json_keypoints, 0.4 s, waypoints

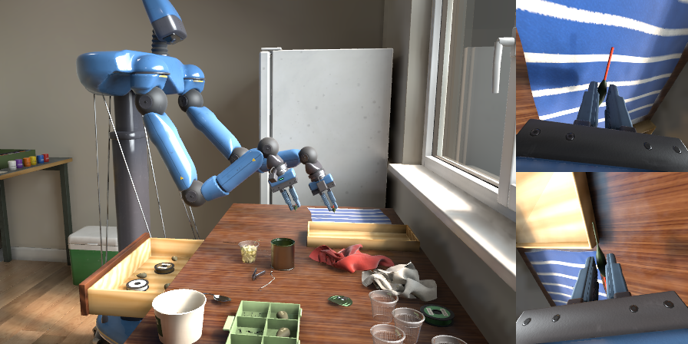R 594 -199 843, 42 2 -91, -91 -4 -42, 16. L 730 -12 795, 45 -6 -89, 89 4 45, 15. Base. Camera 718 -1664 1215, -17 97 -17, 99 17 0
{"right": {"points": [544.2, -201.3, 952.1, 610.9, -198.1, 850.8, 577.9, -199.7, 835.6]}, "left": {"points": [675.5, -4.3, 901.7, 745.2, -11.2, 802.7, 713.9, -12.6, 787.0]}, "base": [0.0, 0.0, 0.000]}

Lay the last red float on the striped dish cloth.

{"right": {"points": [544.2, -201.3, 952.2, 609.8, -198.1, 850.4, 579.0, -199.5, 836.2]}, "left": {"points": [686.6, -6.3, 879.6, 762.0, -13.1, 783.6, 721.0, -15.0, 762.6]}, "base": [-0.1, 0.0, 0.000]}
